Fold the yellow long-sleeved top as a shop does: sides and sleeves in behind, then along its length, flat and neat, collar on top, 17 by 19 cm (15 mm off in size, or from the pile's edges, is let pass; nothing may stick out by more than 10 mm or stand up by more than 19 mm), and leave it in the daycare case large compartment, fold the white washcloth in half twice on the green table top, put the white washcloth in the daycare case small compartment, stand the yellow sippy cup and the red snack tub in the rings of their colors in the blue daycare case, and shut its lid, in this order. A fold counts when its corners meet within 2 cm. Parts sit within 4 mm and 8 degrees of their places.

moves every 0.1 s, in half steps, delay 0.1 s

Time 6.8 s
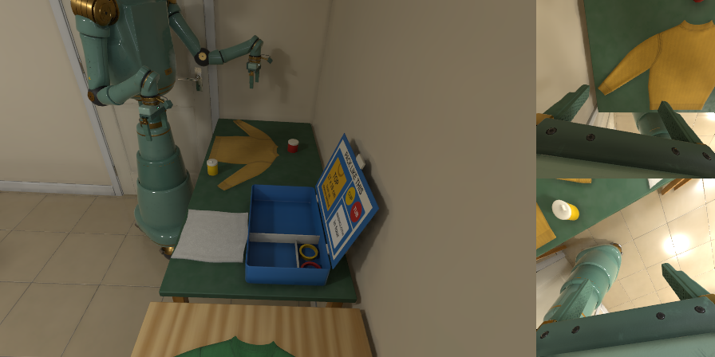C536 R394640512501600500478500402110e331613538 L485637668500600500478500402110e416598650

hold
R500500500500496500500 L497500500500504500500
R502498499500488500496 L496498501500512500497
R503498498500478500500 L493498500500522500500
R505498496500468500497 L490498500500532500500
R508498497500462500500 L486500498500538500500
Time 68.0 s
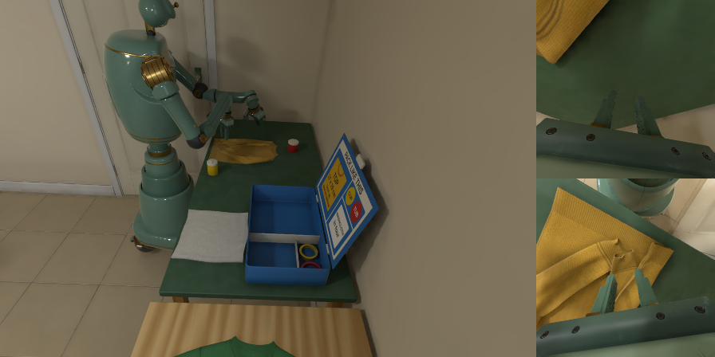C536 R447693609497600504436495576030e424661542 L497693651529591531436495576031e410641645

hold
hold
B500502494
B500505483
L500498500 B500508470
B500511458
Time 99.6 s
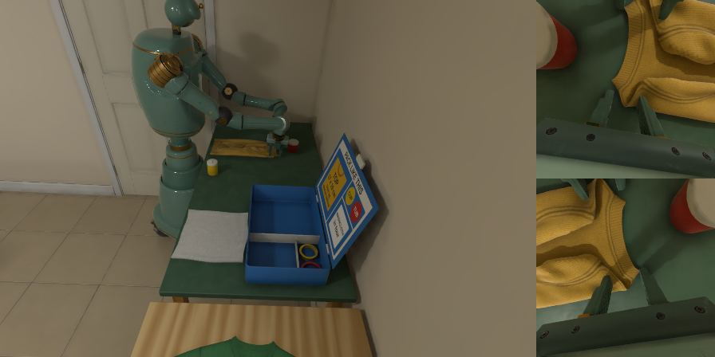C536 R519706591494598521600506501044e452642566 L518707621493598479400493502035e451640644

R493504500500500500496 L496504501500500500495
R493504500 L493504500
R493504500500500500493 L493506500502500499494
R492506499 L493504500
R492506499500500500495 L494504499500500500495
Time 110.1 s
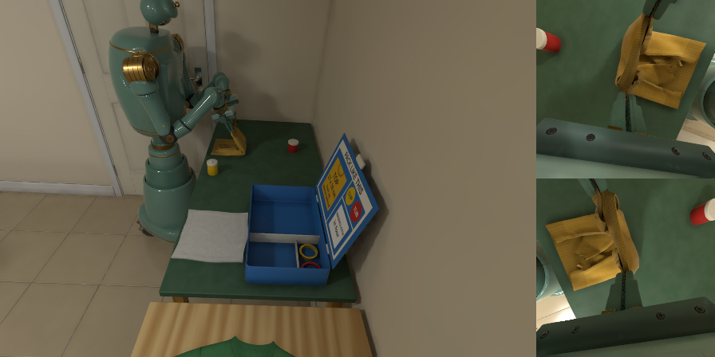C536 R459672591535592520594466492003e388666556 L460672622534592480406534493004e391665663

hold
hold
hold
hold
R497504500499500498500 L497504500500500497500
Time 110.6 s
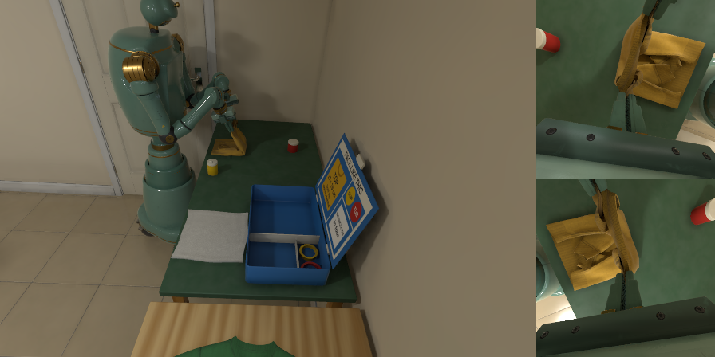C536 R460672591535592520594466492003e388666556 L460673622534592480406533493004e392665664

R490508500499502496500 L492508499502498496500
R484514499497502492500 L484514499504498492500
R484520499494502489500e454506500 L483520501504498489500
R483524501496502488500e456506486 L480522500503498488500
R482522499497502490500e451506489 L482522499503498488500
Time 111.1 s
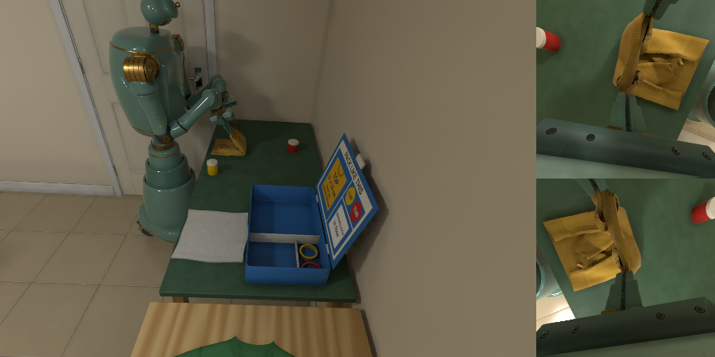C536 R458676590540590517592461492003e379667556 L458676622540590482408539493004e381667661

R480522500497502490500e447502500 L482522499503498490500e455504510
R480522500498502491500e446500501 L480522500501498492500e459502516
R480524500500502490500e451500489 L481522502501498492500e456502511
R482524499500502490500e453500485 L480522500500498490500e449500506
R482522499500502490500 L480522500500498490500
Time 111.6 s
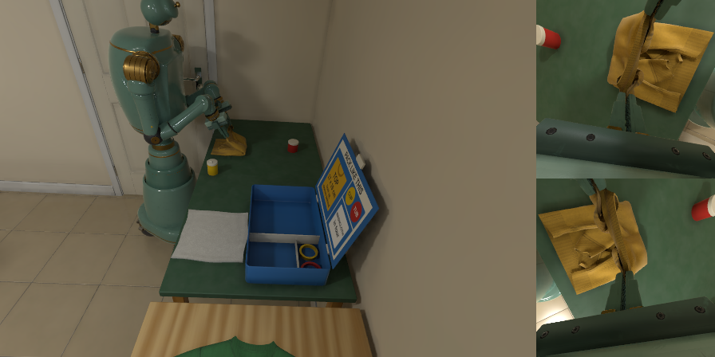C536 R453682590548587515588453491003e366667554 L453682622548587485412547493004e369667663

R482522499500500490500 L481522502498498491500
R482524499500502490500 L484524502500498493500
R483524501501502492500 L486524501501498492500
R484526499500502493500 L484524499501498492500
R486526498500500493500 L486526501500498493500
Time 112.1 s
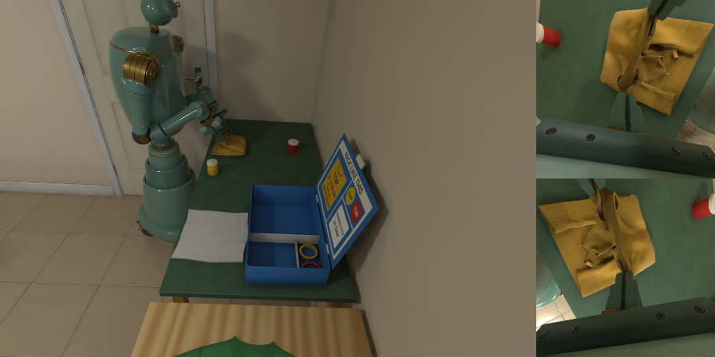C536 R448688590554583514584446490003e354665554 L449688622554583485416554491004e358666665

R487526500500500493500e473494488 L487526500501500494500
R487528500501502494500e482496476 L487528500501500494500
R489528499501502494500e483496478 L488528501500498493500
R489528499501502494500 L488528501
R490526500499500496500 L491526502499498496500
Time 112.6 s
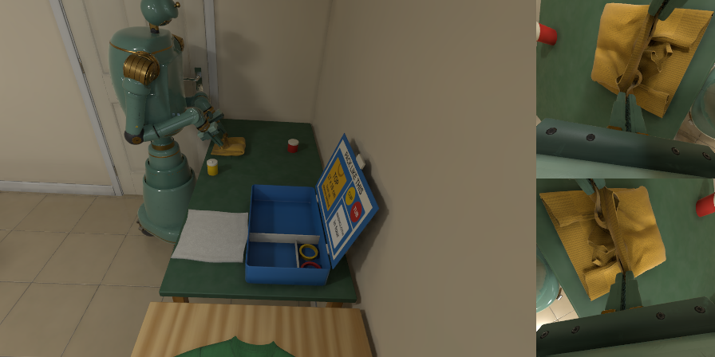C536 R445696590559580514581442489003e349664550 L445696622559580486419558490004e351665667

R492524499499500496500 L493524500499500496500
R494518499499500496500 L494520499499500496500
R497512500 L496512501500500497500
R497506500
hold
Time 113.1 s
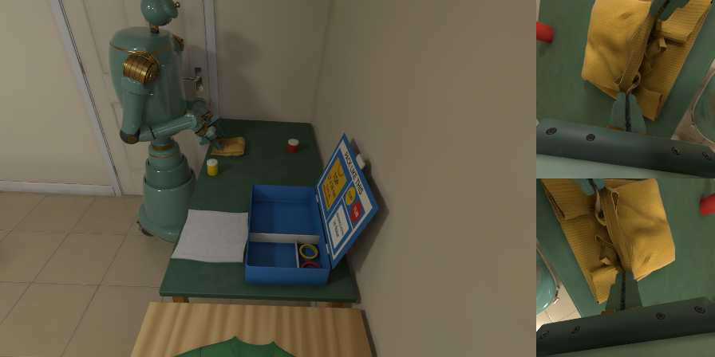C536 R444700590561578514579440489003e346663549 L444701622561578486421560490004e349664668

L500500500
hold
hold
R503504500 L502504499
R503508500 L503508498
R503510500 L504510499
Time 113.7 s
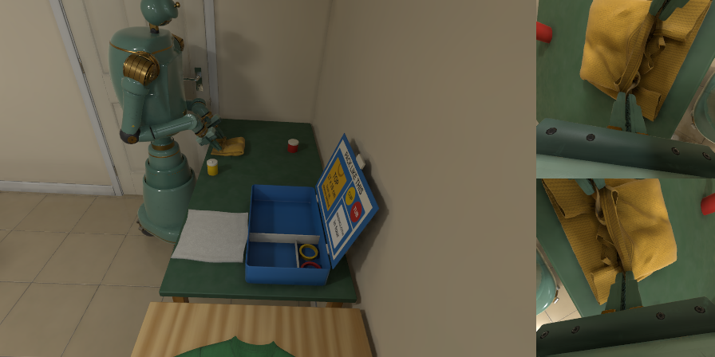C536 R444702590561578513579440489003e346663549 L444702622561578486421560490004e349664668

R503510500 L504508499
L502506499
hold
R500500500
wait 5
L501502502
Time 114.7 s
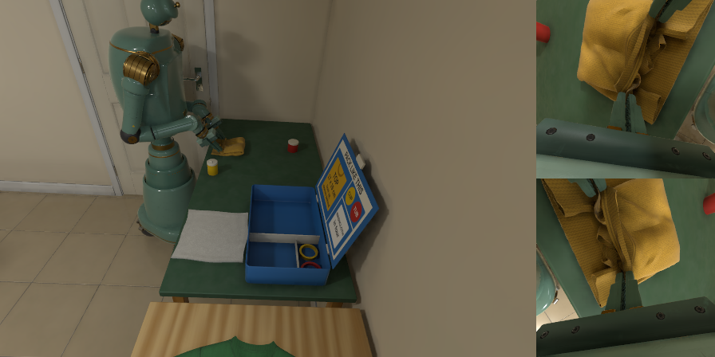C536 R444703591561578514579440489003e346663549 L445703622561578486421560490004e349664668

hold
hold
L502500499
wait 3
L500502500
hold
hold
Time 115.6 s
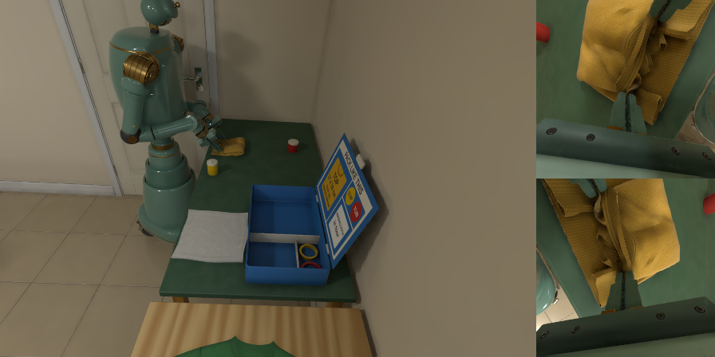C536 R444703591561578514579440489003e346663549 L445704622561578486421560490004e350664668

hold
hold
L503502500
R500502500 L503504500
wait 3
B495500500
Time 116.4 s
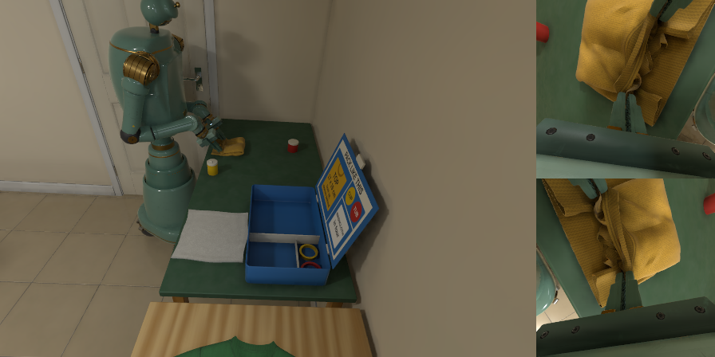C536 R444703591561578514579440489003e346663549 L445704622561578486421560490004e350664668

B483500500
B469500500
B461500500
B464500500
R502502499500502500500 L500500500 B476500500
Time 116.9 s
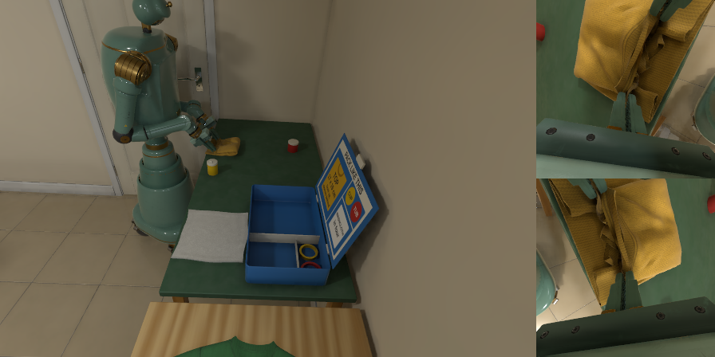C536 R431703591561578514579439489003e332663549 L432704622561578486421561490004e335664668

hold
hold
R503500500
hold
hold
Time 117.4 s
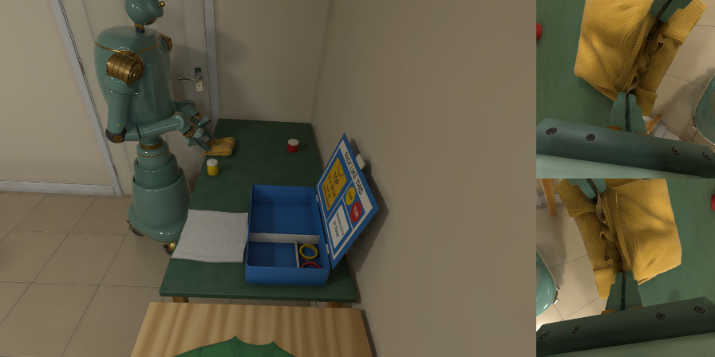C536 R428703591562578513579440489003e329663550 L428704622561578486421560490004e333664668

hold
hold
hold
hold
R500500500
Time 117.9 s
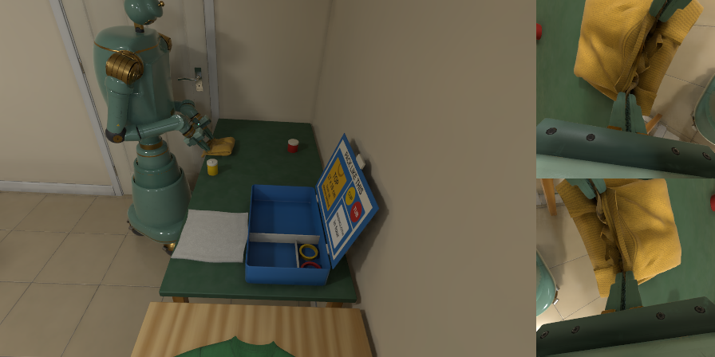C536 R428703591562578513579439489003e329663550 L428704622561578486421560490004e333664668

hold
hold
R500498500500500500510 L498498501500500500504
R497496500 L496496501500500500509
L496494501
R496496501500500500506 L494494499500500500507
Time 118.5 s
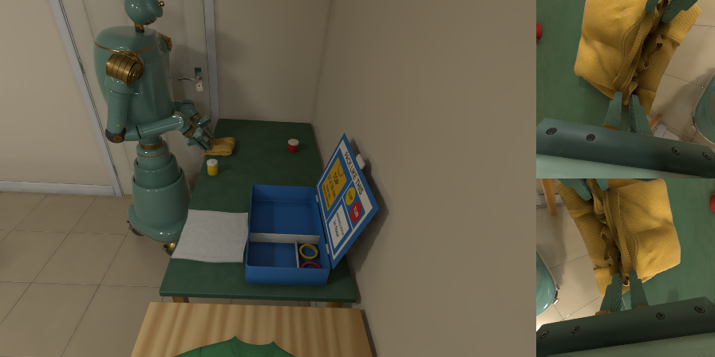C536 R427703591562578513579440489013e329663550 L428703622561578486421560490013e333664668

R496494501 L494494499
R496494501500500500507 L493494500500500500506
R493494500 L493494500
R493494500 L493496500
hold
